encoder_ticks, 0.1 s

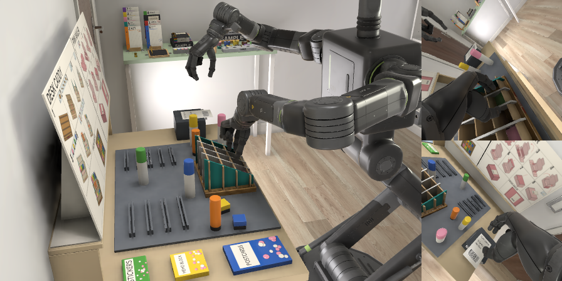R joints 77 71 -48 117 79 -83 28, 453 -304 240, -1 0 -100, 96 26 -1, 40, tips 15 19 124, 24 74 126, 6 74 125, -10 40 66, -22 39 60. L joints 96 34 -102 114 83 -41 -10, 410 -3 83, 18 1 -98, -2 100 0, 43, tips 14 -19 124, 24 -75 126, 6 -79 126, -10 -41 61, -22 -40 55. Torso joints 253. Base. Camera 693 1106 676, -16 -88 -44, -98 19 -2
2919,2852,1504,3384,2944,1106,2365,40,15,19,124,24,74,126,6,74,125,-10,40,66,-22,39,60,3142,2436,888,3342,2990,1577,1931,43,14,-19,124,24,-75,126,6,-79,126,-10,-41,61,-22,-40,55,253,0,0,2048

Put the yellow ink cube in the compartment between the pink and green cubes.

2919,2852,1504,3384,2945,1106,2365,41,15,19,125,24,74,125,6,74,125,-10,40,65,-21,39,60,3143,2436,888,3342,2990,1576,1931,41,14,-18,124,24,-74,126,6,-75,125,-10,-39,64,-22,-40,57,253,0,0,2048
